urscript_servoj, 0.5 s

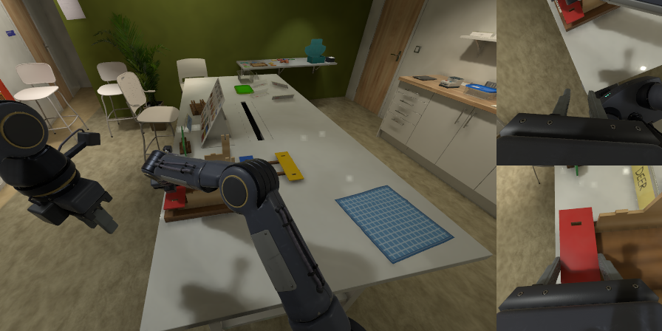R joints -27 59 3 56 -49 55 58, 683 20 81, 52 -9 -85, -17 -99 0, 69. L joints -18 5 10 87 -17 90 -11, 388 149 284, 11 -9 -99, -61 -79 1, 34. Torso joints 592. Base. Head -21 38. Camera 54 -30 619, 74 -29 -61, -36 -93 0
servoj([-0.4672, 1.0350, 0.0578, 0.9824, -0.8504, 0.9642, 1.0056]) # right
rq_move(95) # right
servoj([-0.3205, 0.0799, 0.1692, 1.5144, -0.2927, 1.5700, -0.1879]) # left
rq_move(177) # left
set_torso([0.592])
set_base([0.000, 0.000, 0.0000])
set_head([-0.3693, 0.6547])

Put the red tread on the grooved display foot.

servoj([-0.4618, 1.0366, 0.0507, 1.0019, -0.8544, 0.9433, 1.0153]) # right
rq_move(119) # right
set_base([0.000, 0.000, -0.0001])
